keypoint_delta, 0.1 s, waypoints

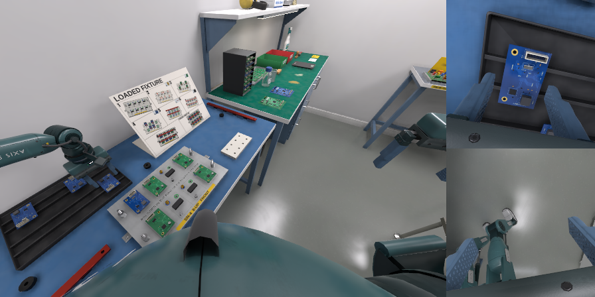R 420 267 200, 0 100 0, 96 -1 -29, 110. L -457 490 321, 0 100 -1, -56 -1 -83, 61. Base. Camera 535, 0 72 70, 100 0 0

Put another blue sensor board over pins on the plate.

R500500499499499501499502502 L500524497500499499499500500 B500500500
